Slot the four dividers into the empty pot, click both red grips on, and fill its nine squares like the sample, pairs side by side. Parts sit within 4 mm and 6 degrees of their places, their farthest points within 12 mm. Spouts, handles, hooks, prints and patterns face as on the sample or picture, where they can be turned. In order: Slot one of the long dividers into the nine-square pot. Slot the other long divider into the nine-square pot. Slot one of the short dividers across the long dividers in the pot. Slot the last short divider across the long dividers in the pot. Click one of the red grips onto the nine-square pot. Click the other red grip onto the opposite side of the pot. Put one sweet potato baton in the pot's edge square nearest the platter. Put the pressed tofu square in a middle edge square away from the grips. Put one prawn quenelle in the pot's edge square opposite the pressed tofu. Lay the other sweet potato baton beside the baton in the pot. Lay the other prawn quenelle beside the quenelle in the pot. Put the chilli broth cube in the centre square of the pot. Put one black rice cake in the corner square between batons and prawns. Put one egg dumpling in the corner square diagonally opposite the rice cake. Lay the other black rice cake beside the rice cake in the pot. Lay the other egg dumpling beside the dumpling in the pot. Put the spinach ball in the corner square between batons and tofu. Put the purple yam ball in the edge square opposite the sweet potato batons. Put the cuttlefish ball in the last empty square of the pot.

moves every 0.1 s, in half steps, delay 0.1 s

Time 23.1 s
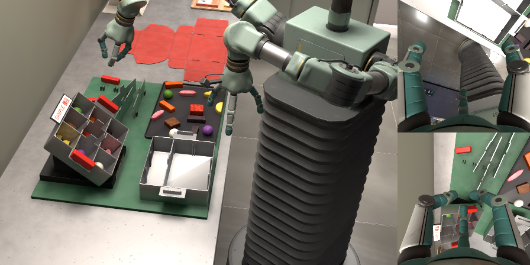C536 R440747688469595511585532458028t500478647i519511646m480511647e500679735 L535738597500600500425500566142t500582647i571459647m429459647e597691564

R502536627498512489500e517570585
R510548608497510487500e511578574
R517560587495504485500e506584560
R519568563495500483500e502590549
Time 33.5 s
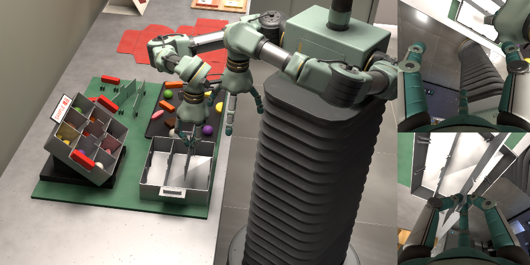C536 R507777614499600493599500488000t500491646i505504645m494504645e484737681 L535738596500600500425500566142t500582647i571459647m429459647e596691564

R506504491499496504500
R506512491
R505516495
R504514503
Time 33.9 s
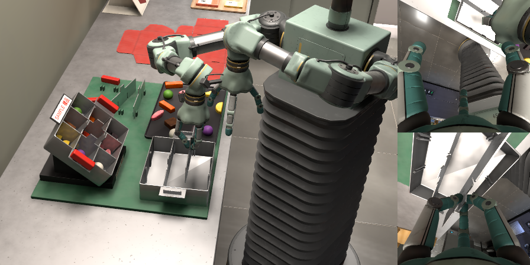C536 R507779613498600492599502490000t500491646i505504645m494504645e484737680 L535738596500600500425500566142t500582647i571459647m429459647e596691564

R505510507
R504506509502500500500
R504504509
R503504505506500501500
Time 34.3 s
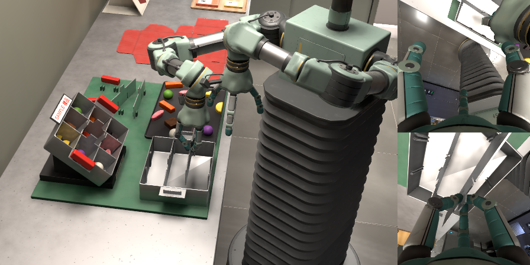C536 R507781614497600493599502490000t500491646i505504645m494504645e484739681 L535738596500600500425500566142t500582647i571459647m429459647e596691564

R504506499508500500500
R503508495510500500500
R503512495511500498500
R504516493508500500500
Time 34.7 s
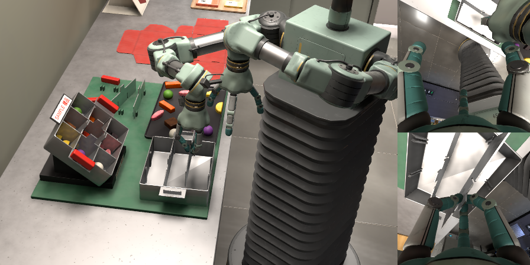C536 R507783613498600497599502490000t500491646i505504645m494504645e484739679 L535738596500600500425500566142t500582647i571459647m429459647e596691564

R504520493
R503526495
R503520496
hold
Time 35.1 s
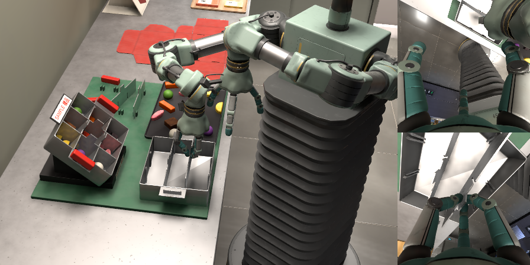C536 R507787612498600500599502490000t500491646i505504645m494504645e485741677 L535738596500600500425500566142t500582647i571459647m429459647e596691564

hold
hold
hold
L523498486
L545498473
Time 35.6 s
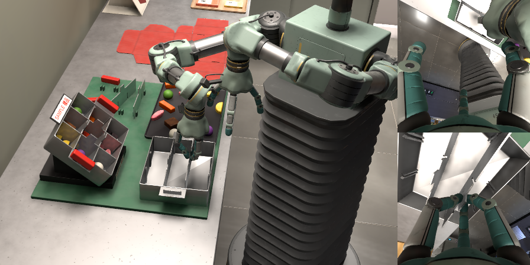C536 R507788612498600500599502490000t500491646i505504645m494504645e485741677 L535738596500600500425500566142t500582647i571459647m429459647e597691564

L574498450
R504496501 L595496434
R504502501 L612496421
R504510501 L622496417
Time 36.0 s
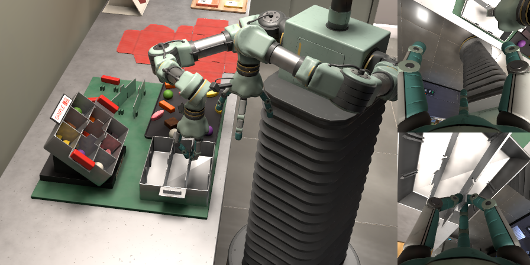C536 R507788612498600500600502490000t500491646i505504645m494504645e485741677 L545738589500600500425500566142t500582647i571459647m429459647e609691555

R502520500 L626498414
R502526500 L628498414e634514444
R502526500e502516498 L629498412
R502524500e503514496 L629498412
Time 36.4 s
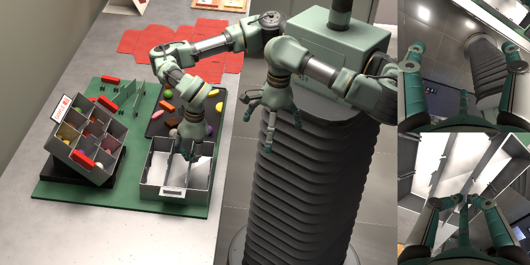C536 R507791612498600500599502490000t500491646i505504645m494504645e486744678 L564738575500600500425500566142t500582647i571459647m429459647e630693545

R502518500e503508496 L624498416
R502514500 L619498421
R502512500500500500500 L604500432
R502510500 L586498442
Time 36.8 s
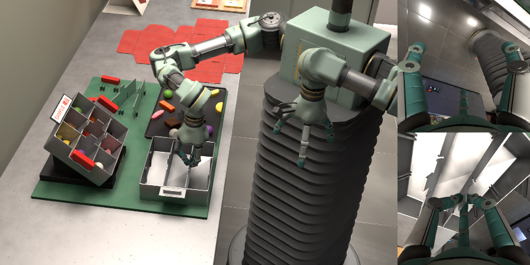C536 R507795612498600500599502490000t500491646i505504645m494503645e486745678 L583738562500600500425500566142t500582647i571459647m429459647e651694542

L564498456
L547498469
L528498483
hold
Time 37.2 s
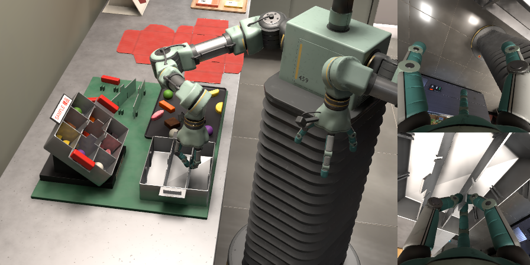C536 R507796612498600500599502490000t500491646i505504645m494503645e486746678 L594738555500600500425500566142t500582647i571459647m429459647e661695542

hold
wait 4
L504496503
hold
hold
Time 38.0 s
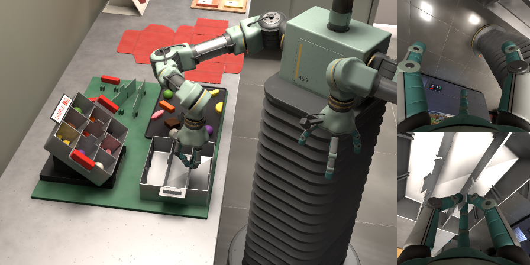C536 R507796612498600500599502490000t500491646i505504645m494503645e486746678 L595738554500600500425500566142t500582647i571459647m429459647e662695542

L502496502
hold
hold
R502496502
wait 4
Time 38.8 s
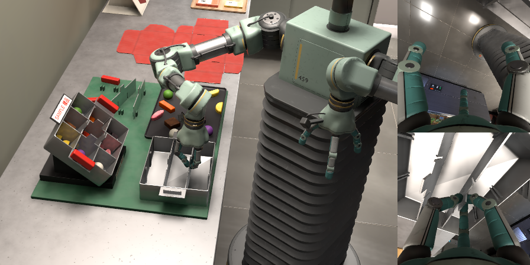C536 R508796612498600500599502490000t500490646i505504645m494504645e486746678 L595737554500600500425500566142t500582647i571459647m429459647e662694542

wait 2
Rm524485479
Rt500515491i483489486m517489486
Rt500505498i496496497m504497497
Rt500499500i503500500m497500500
Rt500498500i505501500m495501500
Rt500497500i505501500m495501500
Rt500496499i506502500m494502500
Rt500488500i513507501m489506501
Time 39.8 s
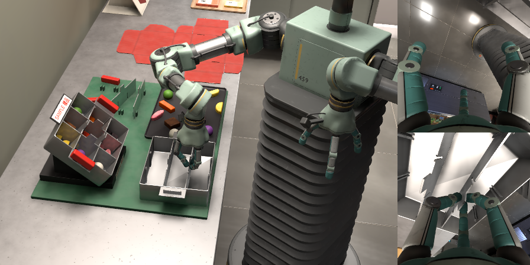C536 R508796612498600500599502490008t500487646i509505645m489505645e486746678 L595737554500600500425500566142t500582647i571459647m429459647e662694542

Rt500491500i511506501
Ri507504501
hold
hold
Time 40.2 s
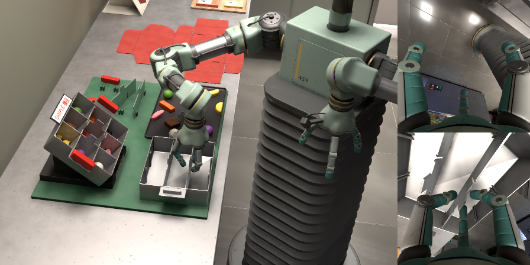C536 R508796612498600500599502490029t500477646i520511646m480510646e486746678 L595737554500600500425500566142t500582647i571459647m429459647e662694542

hold
Rm500501500
Rm501501500
R502496502
R502488500
R502472500
R500444500
R499418504
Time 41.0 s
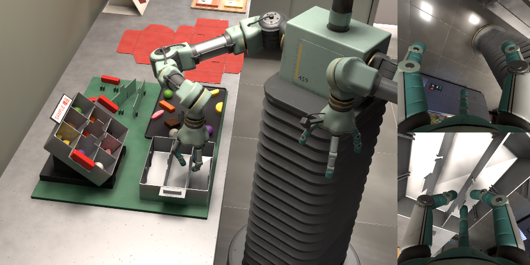C536 R508794612498600500599502490030t500477646i520511646m480512646e485744678 L595737554500600500425500566142t500582647i571459647m429459647e662694542

R494398517
R486396538
R468420575500502498500
R452450611
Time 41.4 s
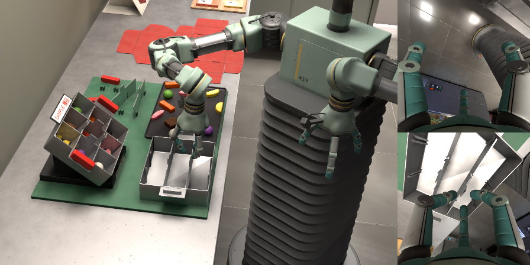C536 R506780615498600500599502490030t500477646i520511646m480512646e483734681 L595737554500600500425500566142t500582647i571459647m429459647e662694542

R441476635
R437488646
R436492648
R438494650
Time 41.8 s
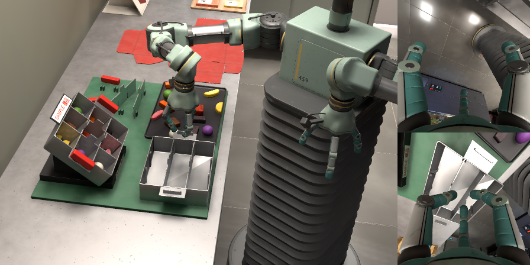C536 R497775634499600500599501489030t500477646i520511646m480512646e481731705 L595737554500600500425500566142t500582647i571459647m429459647e662694542

R438492649502502498500
R438494649
R438492649
R438494649
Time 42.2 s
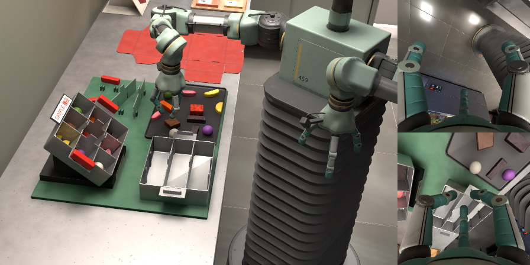C536 R488775655499600500599501489030t500477646i520511646m480512646e484729724 L595737555500600500425500566142t500582647i571459647m429459647e662695542

R438492649
R438494649500502500500
R437492646
R437494646
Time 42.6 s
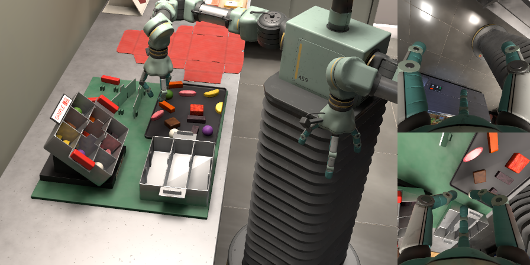C536 R476774681500600500599500488030t500477646i520511646m480512646e496723750 L595737555500600500425500566142t500582647i571459647m429459647e662695542

R439500647
R440508643
R446522630500502500500
R455532609
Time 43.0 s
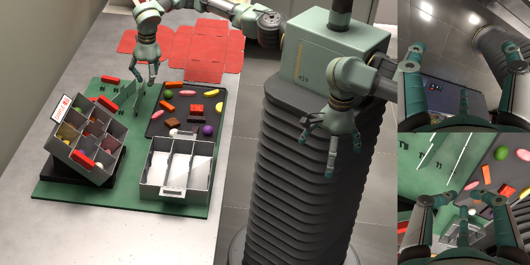C536 R467774700500600500599500488030t500477646i520511646m480512646e504720761 L595737555500600500425500566142t500582647i571459647m429459647e662695542

R472536574
R485532542
R494522519
hold
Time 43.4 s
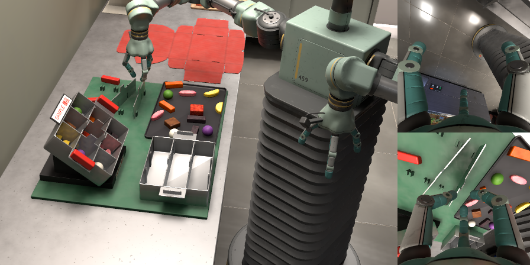C536 R461780715500600500599500487030t500477646i520511646m480512646e509718766 L594737555500600500425500566142t500582647i571459647m429459647e662695542

R502504502
hold
hold
hold
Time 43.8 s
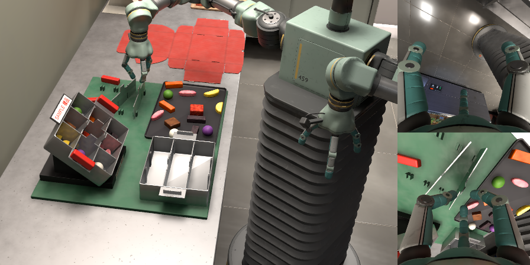C536 R461782715500600500599500487030t500477646i520511646m480512646e509718766 L595737555500600500425500566142t500582647i571459647m429459647e662695542

R502508498
R502522498
R502544498
R502558498
